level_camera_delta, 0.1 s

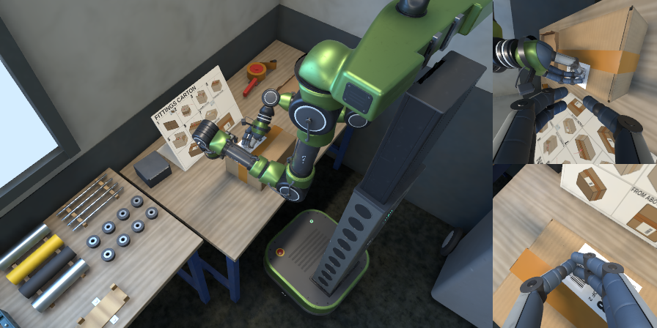R 6 1226 977, -47 88 -3, -6 0 100, 0, tips 0 -6 145, 12 3 146, -12 3 146. L -55 1138 904, 46 62 64, -37 79 -49, 22, tips 0 20 145, 12 -19 147, -12 -19 147. Base. Camera 1368, 0 82 58, 100 -1 0

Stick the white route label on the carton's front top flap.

R499510499500500500500t500502499i500499500m500499500 L499497499500500500499t500500500i500500499m500500500 B500500500
